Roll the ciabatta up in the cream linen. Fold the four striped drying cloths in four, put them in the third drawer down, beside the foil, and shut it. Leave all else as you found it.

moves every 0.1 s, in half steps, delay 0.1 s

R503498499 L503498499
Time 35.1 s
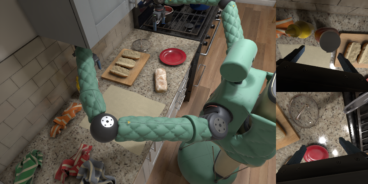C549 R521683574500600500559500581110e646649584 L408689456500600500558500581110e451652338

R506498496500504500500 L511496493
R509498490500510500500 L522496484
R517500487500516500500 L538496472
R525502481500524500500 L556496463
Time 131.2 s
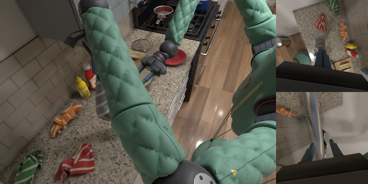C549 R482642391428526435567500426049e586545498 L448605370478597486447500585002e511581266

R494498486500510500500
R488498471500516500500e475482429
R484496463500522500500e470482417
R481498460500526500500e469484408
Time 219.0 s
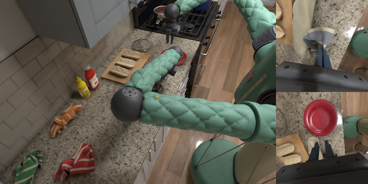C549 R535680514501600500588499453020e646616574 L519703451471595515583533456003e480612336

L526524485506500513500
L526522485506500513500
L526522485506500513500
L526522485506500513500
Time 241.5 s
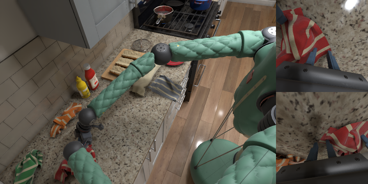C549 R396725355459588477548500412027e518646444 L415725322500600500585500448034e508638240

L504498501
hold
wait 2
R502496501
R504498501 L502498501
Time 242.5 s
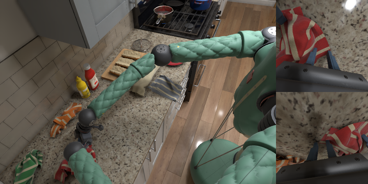C549 R396725355459588477548500412027e518647443 L415726322500600500585500448034e508638241

hold
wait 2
R504500501502500501493 L501498503500500500493
R504500499 L501500503
R507500498500500500493 L499500504498500499493
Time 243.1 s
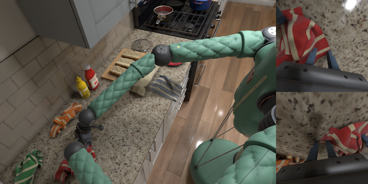C549 R396725355459588477548500412020e518647443 L415726323499600500586501448027e508638241

R506500500500500500493 L497498503498500499493
R504500499 L496500505
R504500499500500500495 L497500503500500500493
R505500497 L497500503
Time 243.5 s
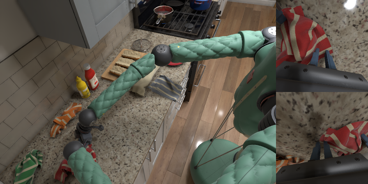C549 R396725354459588477548500412006e518647443 L414726323499600500585500448013e507638242

R504500499500500500497 L499500502500500500495
hold
R504502501 L504500501500500500497
hold
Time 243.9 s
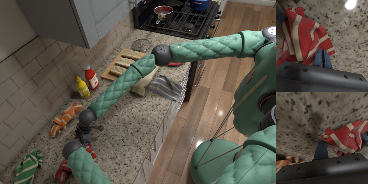C549 R396725354459588477548500412000e518647443 L413726324499600500585501448000e507638242

R504500501
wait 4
R507492504 L504490499
R511484506 L504482499
R513478506 L504476501
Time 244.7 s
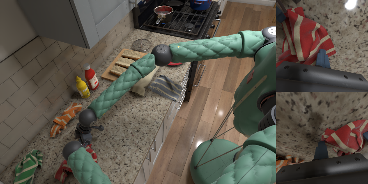C549 R397725355459588477548500412000e518646444 L413726323499600500585501448000e507638242

R513476506 L504474501
R510482507 L504480501
R508492502
hold
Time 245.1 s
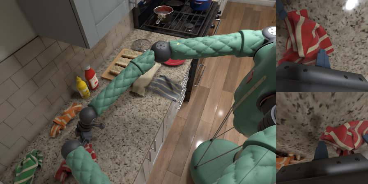C549 R398721355459588477548500412000e518643447 L413722324499600500585501448000e507637241

hold
R507494504500498500540 L504496501498506499540
R514490509502494501540 L506494502498512499540
R521484513502490501540 L509492505500522500540
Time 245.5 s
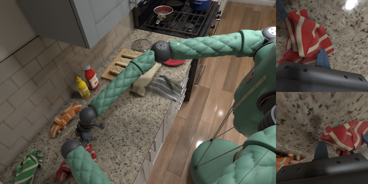C549 R399721356460588477550500413022e518643449 L414722323500600499583500444015e507637242

R527480515500486500529 L511492506500528500535
R529478520501484498500 L511492504500532500500
R532480519501484498500 L511492506500534500500
R532480519501484498500 L511492504500536500500
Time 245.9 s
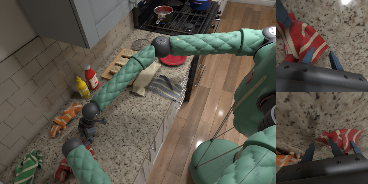C549 R404718359463589473558500419051e519640458 L415721324500600500570500429050e508637241

R531480516503484499500 L511492506500536500500
R530480518503484499500 L511492504500536500500
R532480517501484498500 L513492506500534500500
R531480521501484498500 L513492506500534500500
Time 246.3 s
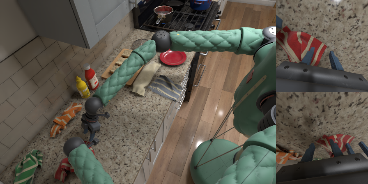C549 R411714363467590470569501427051e520638466 L417720325500600500545500411050e509638240

R530480518501484498500 L511492506500534500500
R530482518501486498500 L511492504498534499500
R529482515503486499500 L511492504498530499500
R523484514503488499500 L507492504500524500500
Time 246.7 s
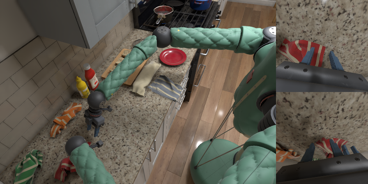C549 R416711366471590468576500435051e522637473 L419719326500600499524499403050e509638239

R516488509501492498500 L506494502500516500500
R509494505 L506494502500508500500
Re495518484 Le487492515
hold
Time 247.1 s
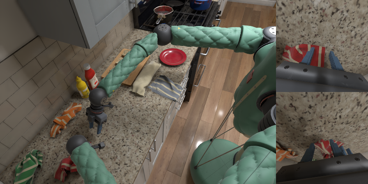C549 R419710368474591467579500438051e522637475 L420719326500600499514499401050e509637239

hold
L504498501
hold
hold
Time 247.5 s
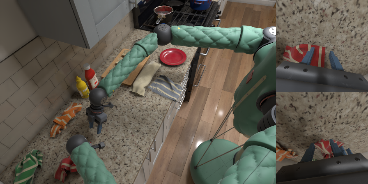C549 R419710368474591467579500438051e522637475 L420719326500600499514499401050e509636239

hold
hold
L502498507
L498500512
L495504517500498500500
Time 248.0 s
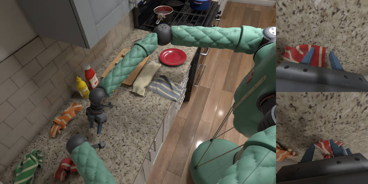C549 R419710368474591467579500438051e522637475 L419719327500600499514499401050e508637240

L493506521
L496510520501498503500
L497512516501496503500
L499514510
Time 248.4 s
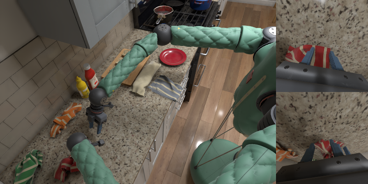C549 R419710368474591467579500438051e522637475 L418722331500600500516500401050e506638243

L501512504
L504510501
L504506501
L502502501
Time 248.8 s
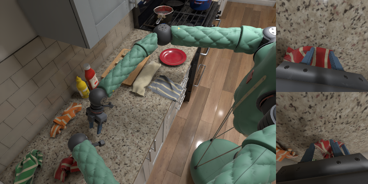C549 R419710368474591467579500438051e522637475 L418725332500600500517500401050e505639244

hold
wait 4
L503494503
hold
L502494501
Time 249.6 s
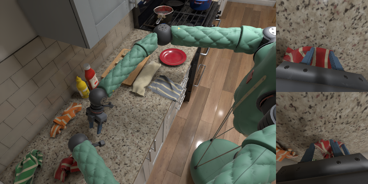C549 R419710368474591467579500438051e522637475 L417725332499600500517500401050e505639244

hold
hold
hold
L504498501
L504500501
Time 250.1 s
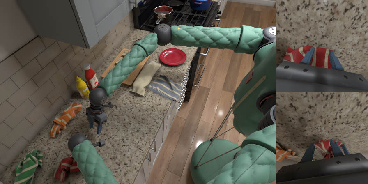C549 R419710368474591467579500438051e522637475 L417726332499600500517500401050e505639244

L504502501
L501502503
L501502503
L504502501
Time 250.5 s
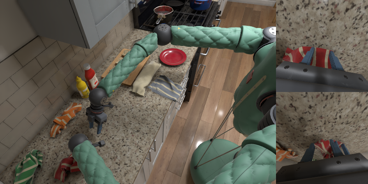C549 R419710368474591467579500438051e522637475 L417726332499600500517500401050e505640244

hold
hold
hold
L503502503500500500493
L502502507
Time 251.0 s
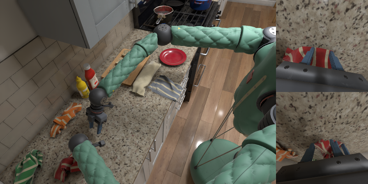C549 R419710368474591467579500438051e522637475 L417726332499600500517500401044e505640244

L501502509500500500493
L501502511
L501502511500500500493
L503502511
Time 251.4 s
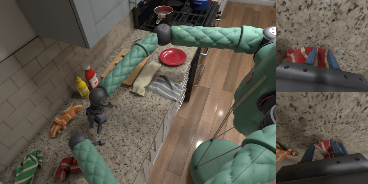C549 R419710368474591467579500438051e522637475 L417726334499600500517500401030e504640245

L504502508500500500493
hold
L504502501500500500493
hold
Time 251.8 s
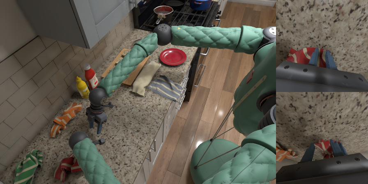C549 R419710368474591467579500438051e522637475 L417726334499600500517500401017e504640246

L504502501500500500493
hold
L501502503500498500496
hold
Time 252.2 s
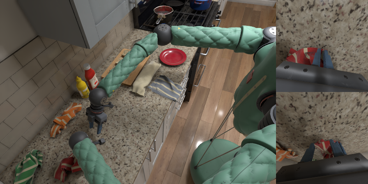C549 R419710368474591467579500438051e522637475 L417726335499600500517500401004e504640246

L504502501500500500497
L504502501
hold
hold
L508494501501496498500
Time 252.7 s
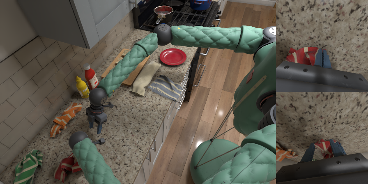C549 R419710368474591467579500438051e522637475 L417726335499600500517500401003e504640246

L513486500501492498500
L517472499500486500500
L523462499498480499500
L530460499498476499500
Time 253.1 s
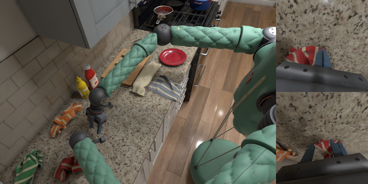C549 R419710368474591467579500438051e522637475 L420722334500600500527500404002e506639243

L531464502501476498500
L532474500501476498500
L532482500500474500500
L534486500500474500500
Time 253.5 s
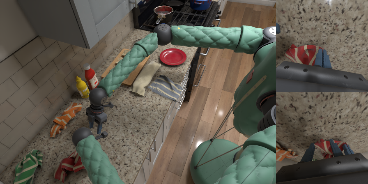C549 R419710368474591467579500438051e522637475 L426717334500600500545500411002e509637240

L537488503500474500500
L537488501498474499500
L537488501499476497500e503496499
L541488505501476498500
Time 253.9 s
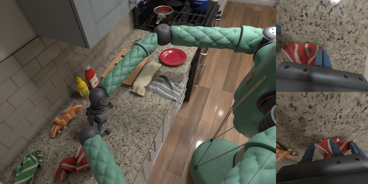C549 R419710368474591467579500438051e522637475 L434715334501600500561500421002e512636236

L541488505500474500500
L542490505500474500500
L544492506500474500500
L544494506500474500500
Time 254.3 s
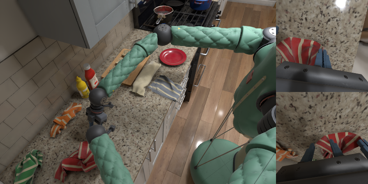C549 R419710368474591467579500438051e522637475 L442713335500600500575500434002e515636233

L546492506500474500500
L548492507500476500500
L550494508500476500500
L550494508500474500500e503500499
